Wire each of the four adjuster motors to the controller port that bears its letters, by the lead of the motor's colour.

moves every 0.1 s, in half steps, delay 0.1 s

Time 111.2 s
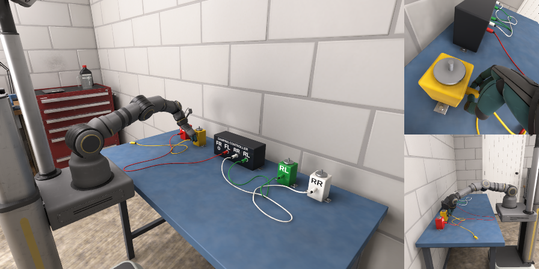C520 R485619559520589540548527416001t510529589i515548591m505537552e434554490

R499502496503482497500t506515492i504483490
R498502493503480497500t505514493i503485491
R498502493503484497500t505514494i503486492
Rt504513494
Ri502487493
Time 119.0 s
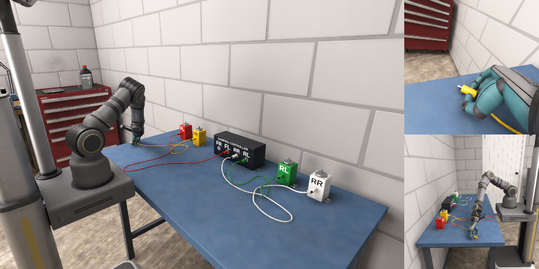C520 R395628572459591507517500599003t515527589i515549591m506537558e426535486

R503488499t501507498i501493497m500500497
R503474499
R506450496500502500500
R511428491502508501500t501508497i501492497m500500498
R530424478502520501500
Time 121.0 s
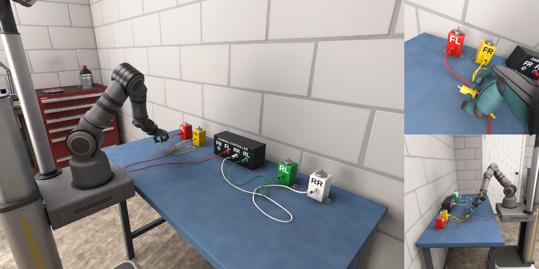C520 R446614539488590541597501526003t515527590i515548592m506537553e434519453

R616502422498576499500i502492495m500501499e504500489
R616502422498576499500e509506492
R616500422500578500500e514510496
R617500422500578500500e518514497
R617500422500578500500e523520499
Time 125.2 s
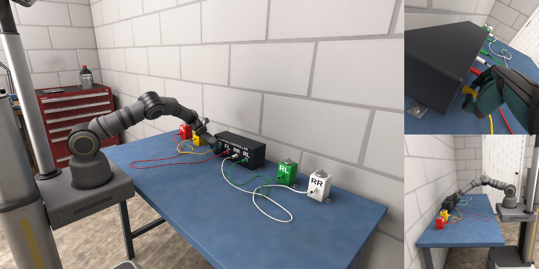C520 R514619521529593521558500418002t513528590i515548591m506538553e449547468

R516500516500510500500
Rt504523485i505479484
hold
R510502507
hold
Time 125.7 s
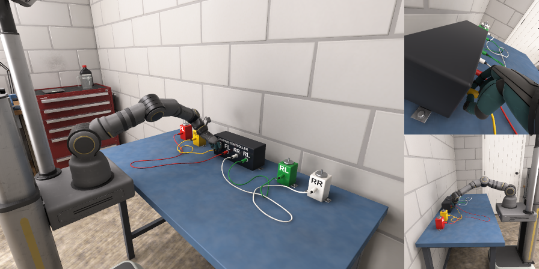C520 R515619522530593519554500416001t511529589i515548591m506538552e449550470

R508502507500500500500
hold
Rt507521487
Rt507520488i505479485
R506502502500492500500t506517490i504482487
R504502499500486500500t507515492i504483489
R501502496500482500500t506514493i503484491
R499502496500480500500t505514493i503486491
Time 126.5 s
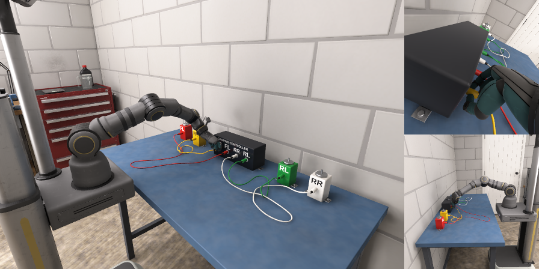C520 R515619522529593521557500418002t513528589i515548591m506538552e449548468

R499502496t504513494i503486492
Ri503487492
Rt503513494
Ri503488493
Rt502512494
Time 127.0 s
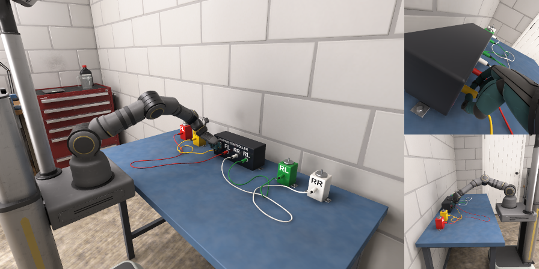C520 R515619521528593522562500422003t515527590i516548591m506538552e449546466

hold
Rt502509496i502491495
Rt501503499i501497499
R502500501t500499500i500501500
Rt500499500
R502498501t500498500i499502500
R499492497t500498500
R494484494t500494500i499507500m500500502
R481472481t500493501i499509500m500499505
R466460470t500496501i499507500
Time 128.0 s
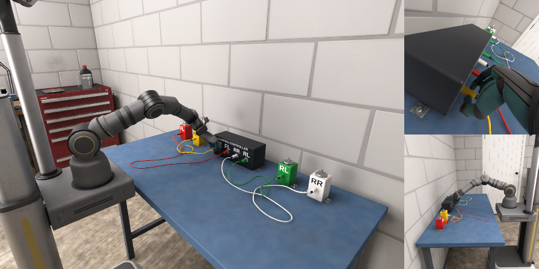C520 R514617521528593523562500422013t514521590i514555592m506538554e449544465

R446446453t500500501m500500505e482428446
R431430440m500500505
R421412431t500501500
R416394427m500500503
R416386427
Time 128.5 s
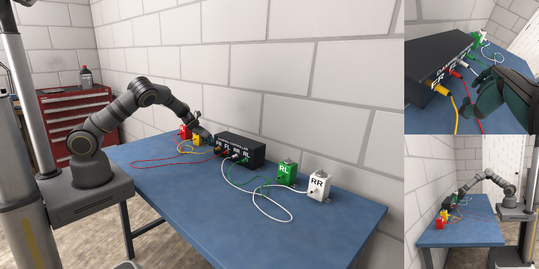C520 R502604510528593523563500422015t514520591i514558592m506537561e442527453

R421386433
R434404443
R450428459
R470456476
hold
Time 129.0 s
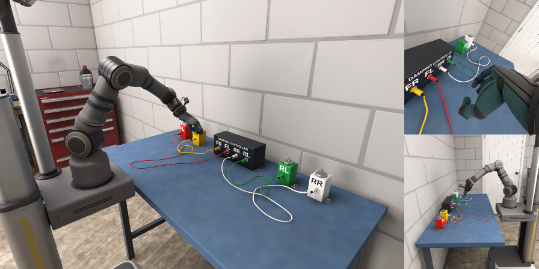C520 R490587500528593523562500422015t514520591i514558592m506537562e426512444

hold
hold
hold
hold
hold
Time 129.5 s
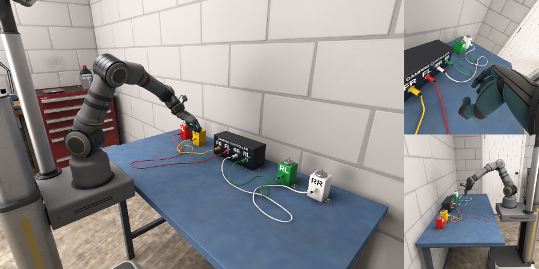C520 R489585500528593523562500422015t514520591i514558592m506537562e424512444

hold
hold
hold
hold
hold
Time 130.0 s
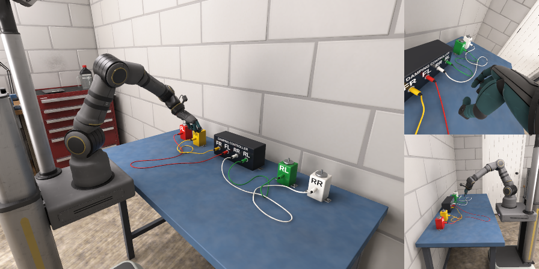C520 R489585500528593523562500422015t514520591i514558592m506537562e424512444

done
